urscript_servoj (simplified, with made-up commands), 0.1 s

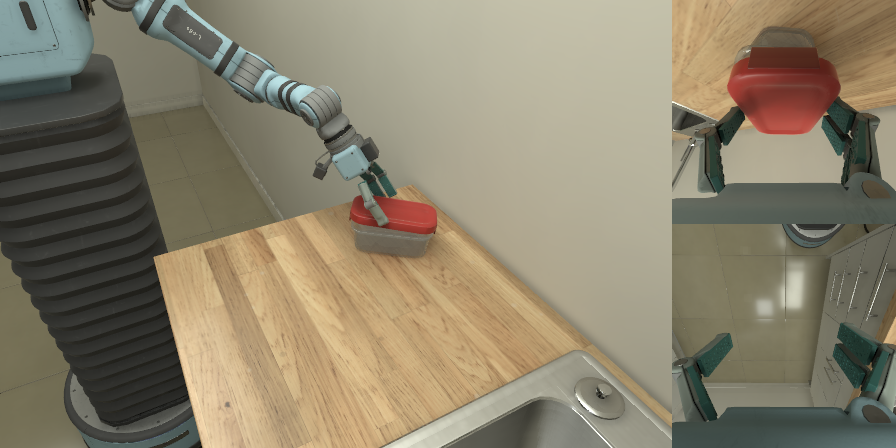R joints 70 0 45 0 -115 0, 553 -212 216, 0 0 -100, 0 100 0, 120. L joints 17 46 79 23 -71 51, 454 567 88, 41 40 -82, -81 57 -13, 97. Torso joints 488. Camera 1077 155 621, -71 35 -62, 44 90 1
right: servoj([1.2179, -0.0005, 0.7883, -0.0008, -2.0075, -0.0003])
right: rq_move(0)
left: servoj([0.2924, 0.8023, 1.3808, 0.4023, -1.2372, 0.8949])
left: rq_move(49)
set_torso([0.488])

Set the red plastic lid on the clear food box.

right: servoj([1.2189, -0.0005, 0.7854, -0.0007, -2.0055, -0.0003])
left: servoj([0.2525, 0.7798, 1.4160, 0.3313, -1.2018, 0.9360])
left: rq_move(69)
